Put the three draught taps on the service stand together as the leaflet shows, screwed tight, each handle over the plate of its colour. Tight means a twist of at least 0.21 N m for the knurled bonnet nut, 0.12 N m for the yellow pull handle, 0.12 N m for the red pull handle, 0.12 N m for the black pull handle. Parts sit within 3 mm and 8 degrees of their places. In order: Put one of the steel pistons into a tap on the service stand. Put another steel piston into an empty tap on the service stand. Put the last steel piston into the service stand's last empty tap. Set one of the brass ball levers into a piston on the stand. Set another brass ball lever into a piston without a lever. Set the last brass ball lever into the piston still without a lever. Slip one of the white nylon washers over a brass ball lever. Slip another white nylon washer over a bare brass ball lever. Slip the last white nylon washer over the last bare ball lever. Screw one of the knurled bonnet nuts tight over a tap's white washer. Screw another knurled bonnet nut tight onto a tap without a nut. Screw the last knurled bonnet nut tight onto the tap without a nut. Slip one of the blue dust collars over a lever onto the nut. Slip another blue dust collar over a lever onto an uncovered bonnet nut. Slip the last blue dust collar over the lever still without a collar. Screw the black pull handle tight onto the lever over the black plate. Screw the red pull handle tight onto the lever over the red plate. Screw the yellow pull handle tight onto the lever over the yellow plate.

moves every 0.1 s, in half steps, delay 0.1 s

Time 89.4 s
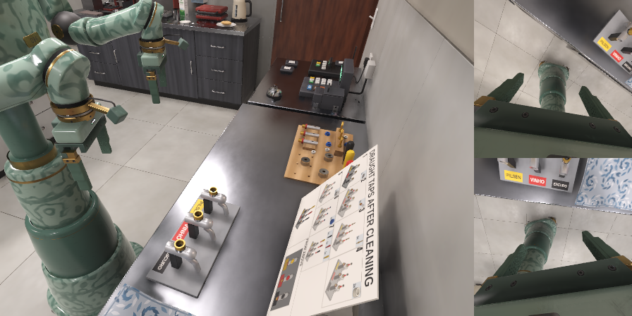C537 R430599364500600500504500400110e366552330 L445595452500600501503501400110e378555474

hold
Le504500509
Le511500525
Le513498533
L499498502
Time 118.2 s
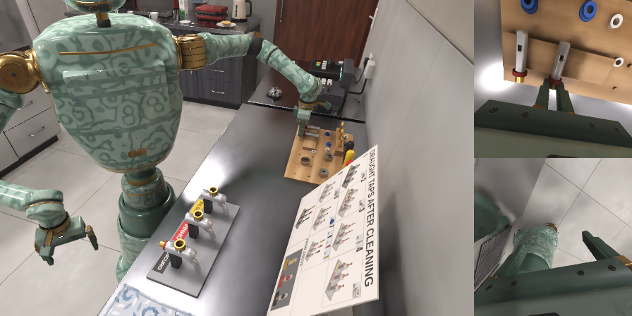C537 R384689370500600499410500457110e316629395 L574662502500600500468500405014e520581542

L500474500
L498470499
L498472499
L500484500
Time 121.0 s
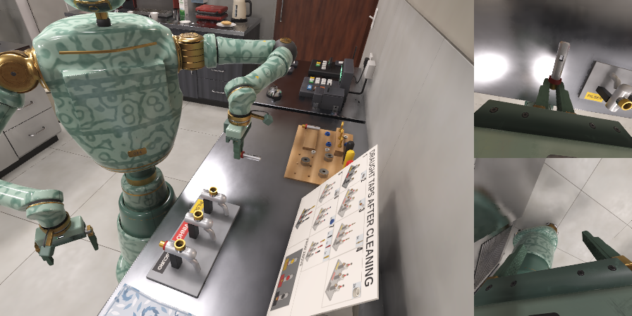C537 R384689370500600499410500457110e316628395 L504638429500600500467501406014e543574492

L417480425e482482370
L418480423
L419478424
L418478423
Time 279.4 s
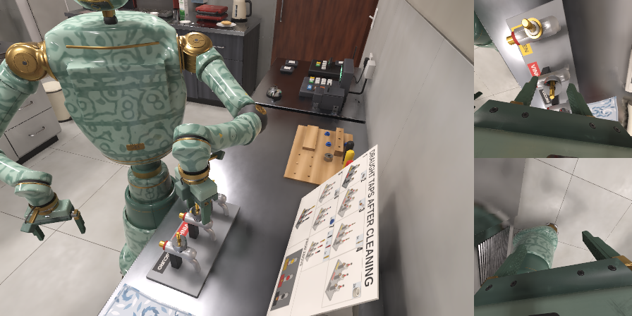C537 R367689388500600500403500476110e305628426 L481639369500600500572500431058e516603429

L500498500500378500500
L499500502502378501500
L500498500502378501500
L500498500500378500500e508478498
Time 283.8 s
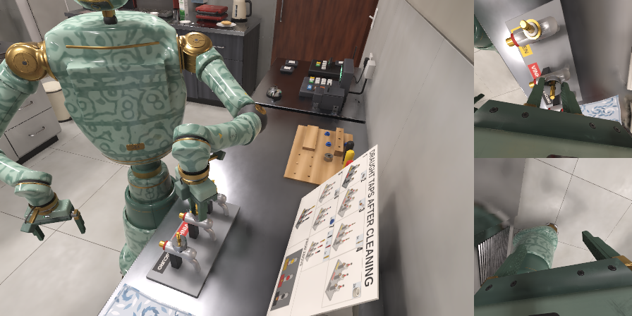C537 R367689388500600500403500476110e305628426 L481639369500600500552500415032e515604429

L500500500499526502500
hold
hold
L500500500500500500515
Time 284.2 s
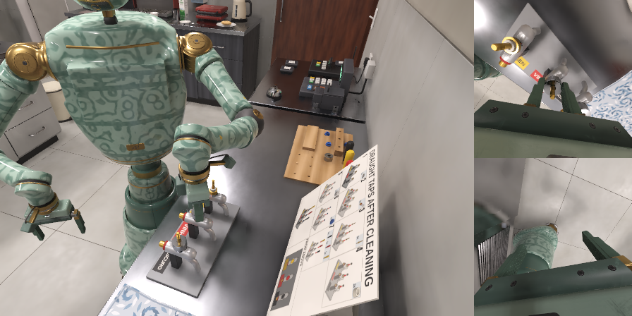C537 R367689388500600500403500476110e305628426 L481639369500600500523500403032e513607429

L500500500500500500512
hold
hold
L499498502500492500514
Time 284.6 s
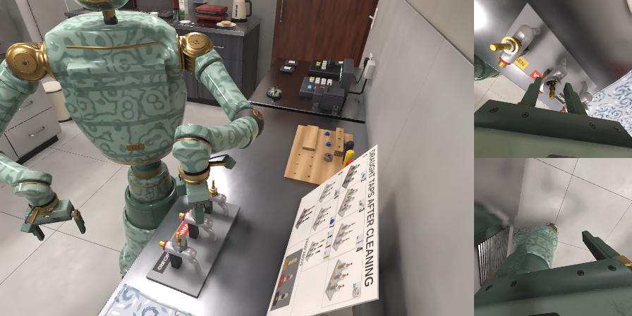C537 R367689388500600500403500476110e305628426 L481639369500600500523500403044e513607429

L499498502500450500500
L499498502500404500500
L502498501501382498500
L502500501501378498500e514476499
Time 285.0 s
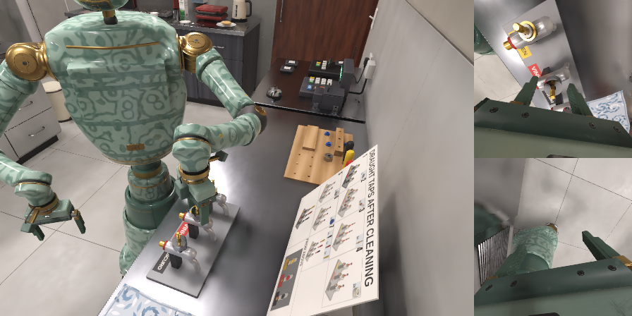C537 R367689388500600500403500476110e305628426 L481639369500600500572500431058e516603429

L502500501500378500500
L499498502500378500500
L500498500500380500500
L500498500500380500500
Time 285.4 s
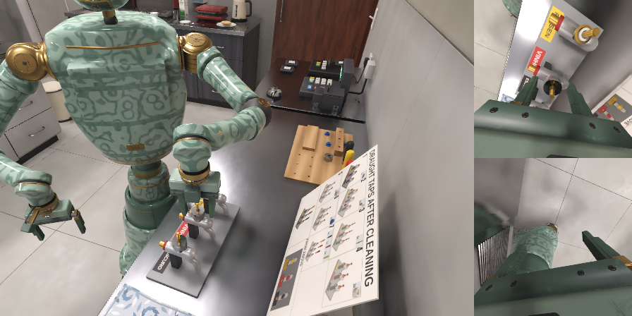C537 R367689388500600500403500476110e305628426 L481639369500600500599500513058e519597429

L500498500500378500500
L499498502500378500500
L499500502502378501500e505480499
L500498500502378501500
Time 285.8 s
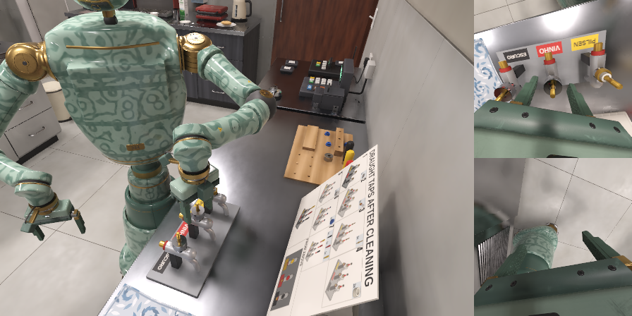C537 R367689388500600500403500476110e305628426 L481639369500600500551500586058e521592428

L500498500500378500500
L500498500501378498500
L501500503500378500500
L499500502500378500500
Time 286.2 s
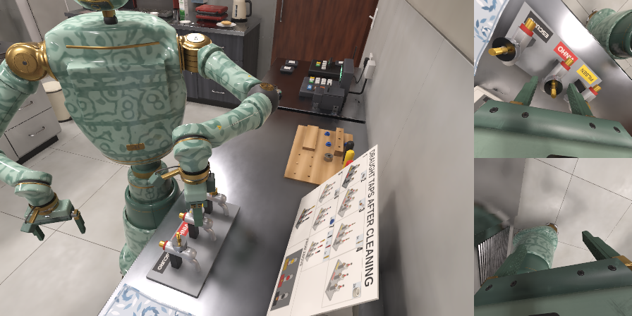C537 R367689388500600500403500476110e305628426 L481639369500600500464500593058e522586428

L500498500502380501500
L500498500502380501500
L502498501500378500500
L499498502500378500500
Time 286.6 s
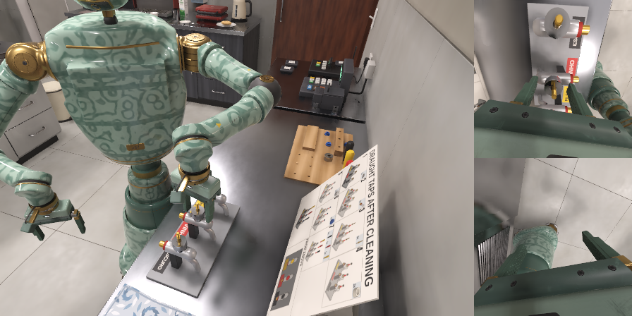C537 R367689388500600500403500476110e305628426 L481639369500600500409500541058e522582428

L499498502500378500500
L499500502500386500467
L500498500500428500500
L500498500500474500500
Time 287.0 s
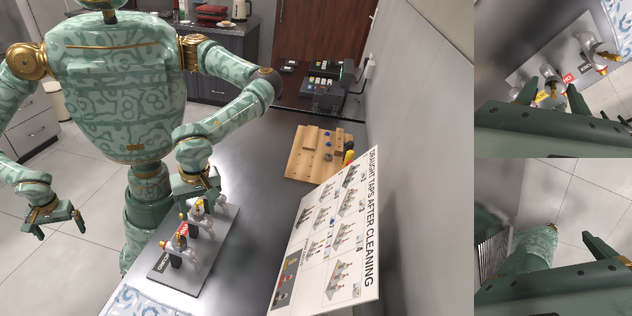C537 R367689388500600500403500476110e305628426 L481639369500600500408500460041e523576427

L502498501500496500500
L502498501500508500500
L502498501500550500500
L502498501500596500490
